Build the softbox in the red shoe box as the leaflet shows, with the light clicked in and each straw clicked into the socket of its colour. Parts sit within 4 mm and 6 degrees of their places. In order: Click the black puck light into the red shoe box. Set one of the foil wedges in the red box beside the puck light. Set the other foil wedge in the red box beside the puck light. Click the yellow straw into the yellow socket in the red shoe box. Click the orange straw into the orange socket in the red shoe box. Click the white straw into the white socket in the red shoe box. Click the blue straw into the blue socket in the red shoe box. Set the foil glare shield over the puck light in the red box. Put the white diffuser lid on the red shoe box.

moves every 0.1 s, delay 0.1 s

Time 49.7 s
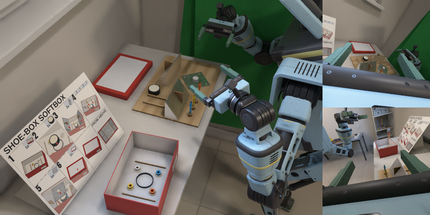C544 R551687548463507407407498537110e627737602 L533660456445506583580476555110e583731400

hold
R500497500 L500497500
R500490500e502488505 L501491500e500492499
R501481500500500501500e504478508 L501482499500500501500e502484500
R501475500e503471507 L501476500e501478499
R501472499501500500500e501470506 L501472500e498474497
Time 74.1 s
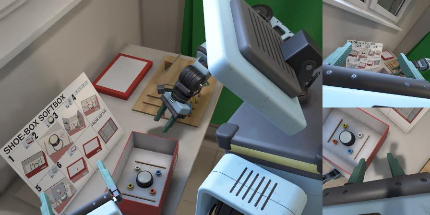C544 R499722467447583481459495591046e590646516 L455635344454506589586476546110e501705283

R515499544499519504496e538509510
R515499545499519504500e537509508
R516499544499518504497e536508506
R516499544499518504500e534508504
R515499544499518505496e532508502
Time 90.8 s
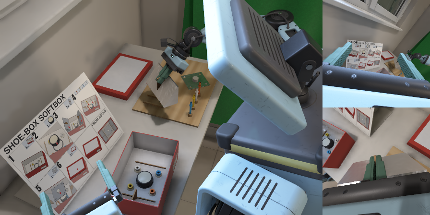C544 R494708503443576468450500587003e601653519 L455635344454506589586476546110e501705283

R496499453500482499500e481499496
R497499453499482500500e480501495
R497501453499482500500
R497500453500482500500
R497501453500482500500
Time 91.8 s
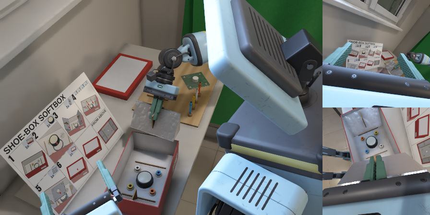C544 R491708452477576439406500535003e574656509 L455635344454506589586476546110e502705283

R499510480500492500500e485503492
R500514493
R500511499
hold
hold
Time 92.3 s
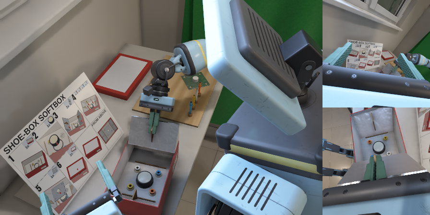C544 R490712444483576437403501526003e570658507 L455635344454506589586476546110e501705283

hold
R499503500
R498505501501500501500
R498507501
R499508500
R500510500
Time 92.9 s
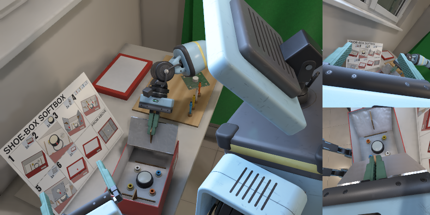C544 R489715444483576437403500526003e569660506 L455635344454506589586476546110e501705283

R501512500
R501520501
R501528502
R501531503
R501530503
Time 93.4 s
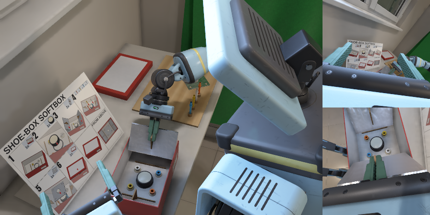C544 R490726445483576437403500526003e569667505 L455635344454506589586476546110e501705283

R500524501
R500517500
R500513500500500500500
R500512500
hold
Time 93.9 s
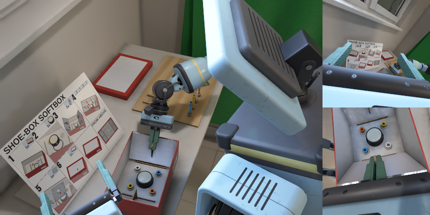C544 R490737445483576437403500526003e569672503 L455635344454506589586476546110e501705283

R500502500
hold
hold
R500501500500500500517
hold
hold
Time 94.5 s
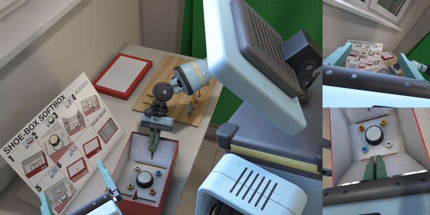C544 R490738445483576437403500526019e569673503 L455635344454506589586476546110e501705283

R500499500
R500493501
R501481503e502486505
R503469508500503500500
R508462515500508500500
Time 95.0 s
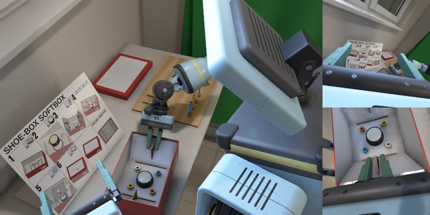C544 R490732446483576437404500526020e571668506 L455635344454506589586476546110e501705283

R513468521500512500500
R515481524500516501500
R516494526499518501503
R516498527499519500500
R516500526499519500500e532488511
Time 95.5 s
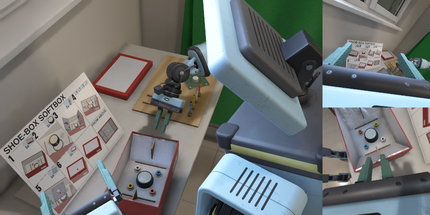C544 R498721459465575444415499552023e589659515 L455635344454506589586476546110e501705283

R517500526500518501500
R517500527500518501500
R517500527499519500500
R517500527500519500500
R517500527500519500500
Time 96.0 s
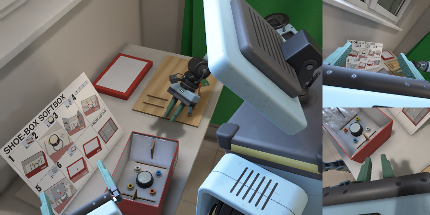C544 R507721473447575460438499579023e606654519 L455635344454506589586476546110e501705283

R517500527500519500500
R517500528500519500500
R518500528499519501503
R518500528499519501500e529501498
R518500528500519500500
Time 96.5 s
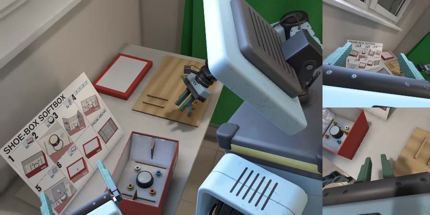C544 R517721488436574480470499595026e623653519 L455635344454506589586476546110e501705283

R518500527500519500500
R519501528500519500500
R519500528500519501500
R519500528500519501500
R519500528499519500500
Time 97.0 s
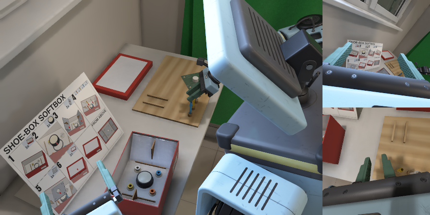C544 R527721504432574504506499600026e637656516 L455635344454506589586476546110e501705283

R518500527499519500503
R517501524500517501500
R513507517500512500500
R506514509500506500500
R502515503
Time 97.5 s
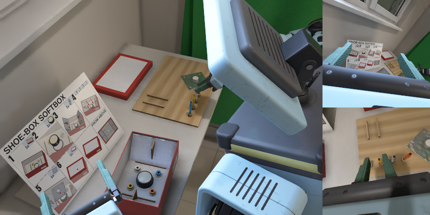C544 R536723516436573523534500594029e643658515 L455635344454506589586476546110e501705283

hold
hold
hold
hold
R493505501e490500503
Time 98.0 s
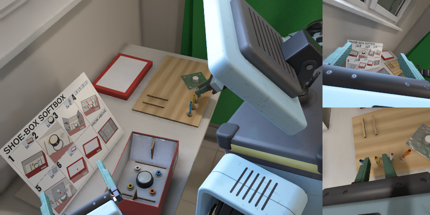C544 R536726516436573523534500594029e642658515 L455635344454506589586476546110e501705283

R487510502500500500492e482500506
R487514502e482504505
R491516502
R495513501
R499510500
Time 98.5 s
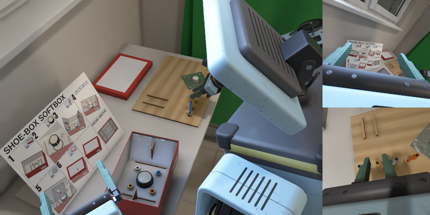C544 R531733517436573523534500594021e635660517 L455635344454506589586476546110e501705283

R500506500
R500504500
R500502500
hold
hold
R500500500500500499479
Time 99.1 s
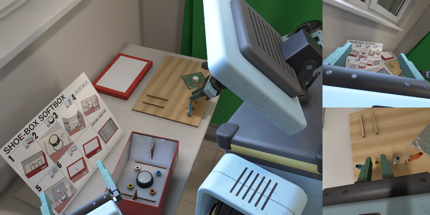C544 R531735517436573523534500594021e634661517 L455635344454506589586476546110e501705283

hold
R500500500500500500500
hold
hold
hold
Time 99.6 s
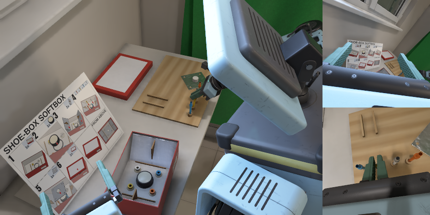C544 R531735517436574523534500594007e634661517 L455635344454506589586476546110e501705283

R500488500
R500474499
R498461496500499500500
R495455491500498500500
R488456480500495500500e496485502
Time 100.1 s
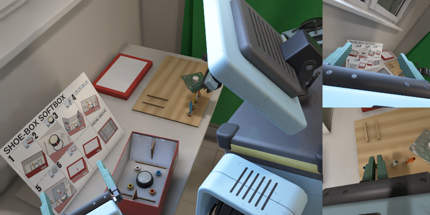C544 R530719515436573522533500594007e637656516 L455635344454506589586476546110e501705283

R481462470500493500500
R476474462500490500500
R473485456500489500500
R471494453500488500500e460495506
R470498452500488500500
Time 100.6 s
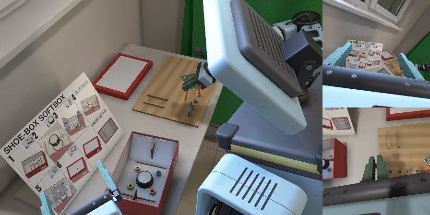C544 R517707494433574510515500599007e622652519 L455635344454506589586476546110e501705283

R470499452500488500500
R471501452499488500500
R472500452499488500500e453499495
R472500452500488500500e452497492
R471499452500488500500e453498489
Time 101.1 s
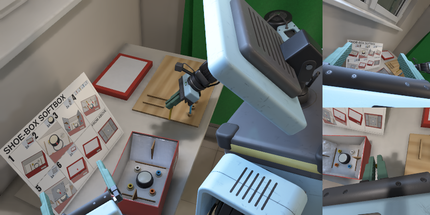C544 R500707467433574495493500600007e596652518 L455635344454506589586476546110e501705283

R471500452500488500500e454500487
R472500453499488501500e456500484
R472500453499488500500e457500481
R472498452500487500500e458499478
R473501452500488500500e459500475
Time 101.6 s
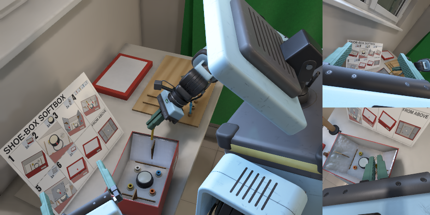C544 R485706441436574479470501595007e572651508 L455635344454506589586476546110e501705283

R473504453500488501500e461502473
R473509455500488501500e464504471
R477519461500490500500
R482528469499492500500
R488536480499495500500
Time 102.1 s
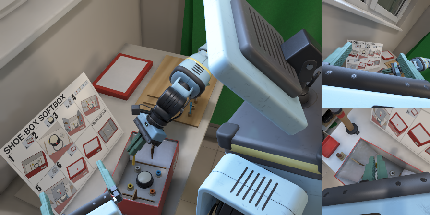C544 R471715418441574466451501587007e553656493 L455635344454506589586476546110e502705283

R493538489500497501500e491525487
R497533496e496520492
R500524499500500500500
R500513500
hold
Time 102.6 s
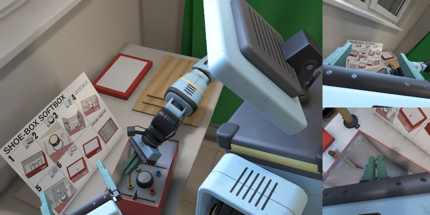C544 R469730415442573465449501586007e551666489 L455635344454506589586476546110e501705283

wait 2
R501501501
R502502501501500500500
R502503500
R501504499
R500505500
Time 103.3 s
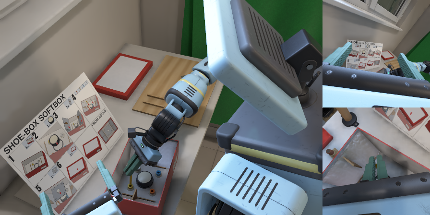C544 R470731415442574466449500586007e551667489 L455635344454506589586476546110e501705283

R500506500
R500506500
R500506500
R500506500
R500508501
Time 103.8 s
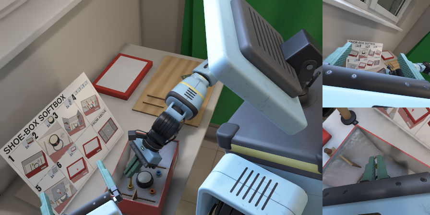C544 R470733415442573465449500586007e552669488 L455635344454506589586476546110e501705283

R500508501
R500506501
R500506500
R500507500
R500509500
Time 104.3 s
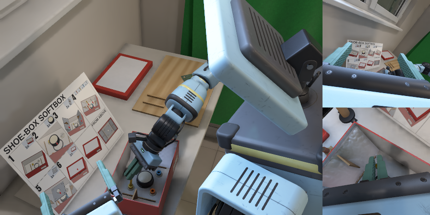C544 R470736415442573465449500586007e552671488 L455635344454506589586476546110e502705283

R499500500500500500500
R500499501
hold
hold
hold
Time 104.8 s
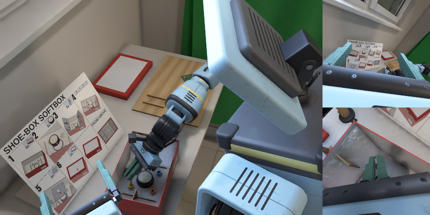C544 R470736415441573465449500586007e552671488 L455635344454506589586476546110e501705283

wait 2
R500500500501500499500
R500502500
R500504500
R501506501
R501508501
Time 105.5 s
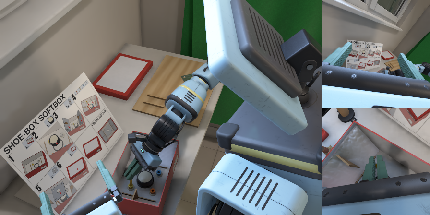C544 R470736415442574466449500586007e552671488 L455635344454506589586476546110e502705283

R500510501
R500512501
R500514501
R501516501
R499501500500500499500
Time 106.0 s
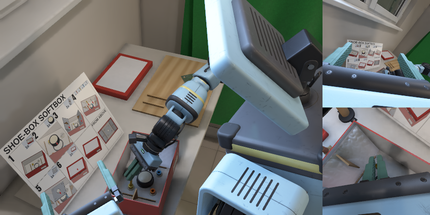C544 R470737415441573465449499586007e552672488 L455635344454506589586476546110e502705283

R500500501
hold
hold
hold
hold
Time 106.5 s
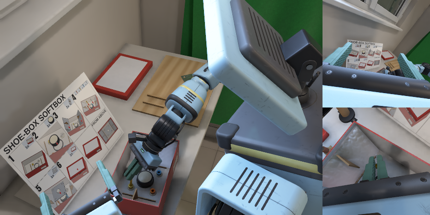C544 R470736415442573465449500586007e552672488 L455635344454506589586476546110e501705283

R500502500501501499500
R499503499502501496500
R498503499503500494500
R498504499503500494500
R499506499
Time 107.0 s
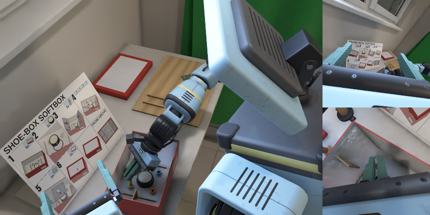C544 R469736415446577467449500586007e549669485 L455635344454506589586476546110e501705283

R499507499
R499500500500500500500
hold
hold
hold
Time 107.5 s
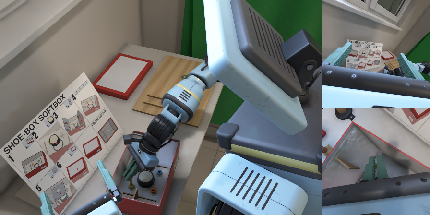C544 R469736415447578468449500586007e549669485 L455635344454506589586476546110e501705283

hold
hold
R500501500500500500516
R500501499
hold
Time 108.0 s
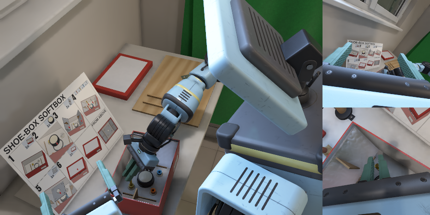C544 R469737415447578468449500586023e549669485 L455635344454506589586476546110e501705283

hold
L500500500
R501493501
R503481502
R508471510500502500500
R514466520500505500500e514477522
